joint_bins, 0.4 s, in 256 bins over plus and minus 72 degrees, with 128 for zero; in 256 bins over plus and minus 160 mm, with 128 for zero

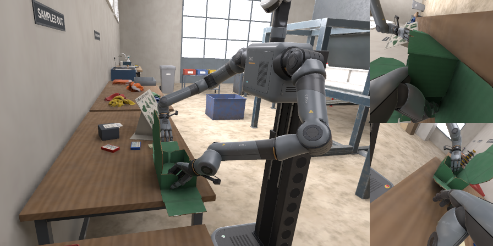R joints 20 57 -36 76 105 -66 -93, 475 -350 28, 1 4 -100, 3 100 4, 96, tips 17 -27 116, 30 118 116, 6 120 117, -19 120 113. L joints 10 44 -48 98 61 -19 -77, 529 132 22, 65 -6 -76, 0 100 -7, 0, tips 17 -39 123, 24 -52 124, 6 -54 124, -13 -54 120. Torso joints 790. Base. Camera 697 970 563, -23 -93 -30, -97 23 4

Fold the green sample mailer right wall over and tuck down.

124 128 133 139 133 131 130 255 128 133 129 128 124 130 128 124 131 128 123 131 129 127 127 126 130 129 127 0 128 128 128 128 128 128 128 128 128 128 128 128 128 128 128 128
